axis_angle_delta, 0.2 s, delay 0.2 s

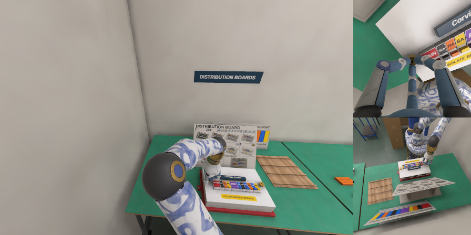R 426 13 103, 1 1 -100, -89 -45 -1, 10, tips 0 -12 145, 13 6 146, -11 7 145. Base. Camera 29 157 721, 86 6 -51, 7 -100 0

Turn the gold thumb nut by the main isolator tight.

position: 0.0 0.2 -0.2; rotation: 0.00 0.01 -1.00 17.4; gripper: 1.1; thumb: 0.0 -0.6 0.1; index: 0.1 0.1 0.0; middle: -0.3 0.1 0.0
